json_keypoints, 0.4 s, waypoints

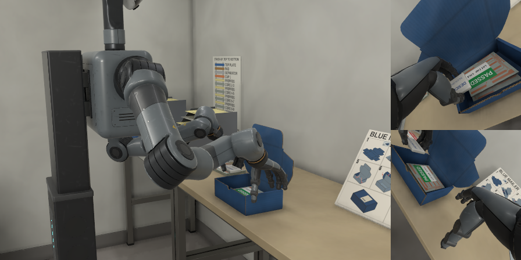R 452 -219 914, 9 3 -100, 91 41 9, 96, tips 17 -16 120, 29 109 122, 6 110 123, -18 110 119. L 490 69 921, -1 1 -100, -100 -3 1, 45, tips 16 -18 123, 26 -79 125, 6 -80 125, -16 -80 121. Base. Camera -259 -1274 1344, 40 90 -18, 91 -41 -2
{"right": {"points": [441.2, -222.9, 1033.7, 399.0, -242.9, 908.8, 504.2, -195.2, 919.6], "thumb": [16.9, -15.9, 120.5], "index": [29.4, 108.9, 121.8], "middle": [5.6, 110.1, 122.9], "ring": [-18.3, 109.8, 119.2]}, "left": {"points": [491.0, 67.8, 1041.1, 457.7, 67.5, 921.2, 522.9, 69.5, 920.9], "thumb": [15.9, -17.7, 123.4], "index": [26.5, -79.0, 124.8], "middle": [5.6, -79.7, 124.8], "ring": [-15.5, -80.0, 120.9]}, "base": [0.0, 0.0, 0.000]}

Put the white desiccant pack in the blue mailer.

{"right": {"points": [441.4, -223.1, 1033.7, 399.2, -243.0, 908.8, 504.4, -195.3, 919.5], "thumb": [17.3, -16.0, 120.7], "index": [29.8, 108.2, 122.3], "middle": [5.6, 109.5, 123.2]}, "left": {"points": [511.5, -6.4, 1025.5, 485.5, -5.8, 905.7, 535.9, -5.5, 905.3], "thumb": [17.1, -32.5, 120.7], "index": [25.7, -69.3, 123.7], "middle": [5.6, -75.4, 124.3], "ring": [-15.5, -79.0, 120.9]}}
